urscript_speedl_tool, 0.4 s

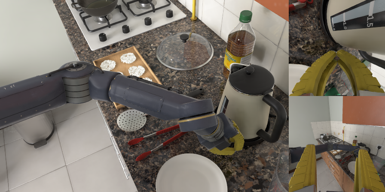R -233 273 75, 19 7 98, 97 14 -20, 110. L 186 721 417, 51 85 12, 83 -52 19, 0. Camera 765, -8 74 66, 99 11 0

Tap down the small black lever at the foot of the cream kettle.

speedl(in_tool([0.000, 0.000, 0.000, 0.00, 0.00, 0.00]), a=5) # right
rq_move(0) # right
speedl(in_tool([-0.003, 0.008, -0.023, 0.00, 0.00, 0.00]), a=5) # left
rq_move(255) # left
